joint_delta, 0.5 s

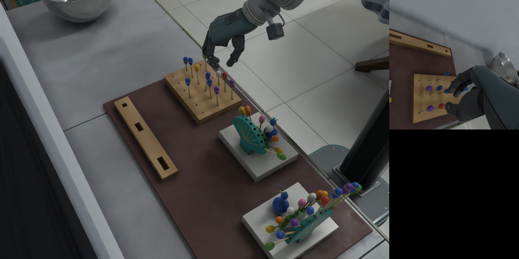R joints 105 55 -105 122 59 -94 100, 508 -215 1019, -3 -6 -100, 82 -57 1, 16, tips 15 31 125, 24 62 125, 6 62 125, -10 40 66, -21 39 60. Torso joints 700. Base. Camera 905 301 1585, -32 -52 -79, -85 53 0

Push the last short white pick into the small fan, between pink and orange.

R449572486526441551542501t500500500i501500500m500500500r500500500l501500500 B500500500
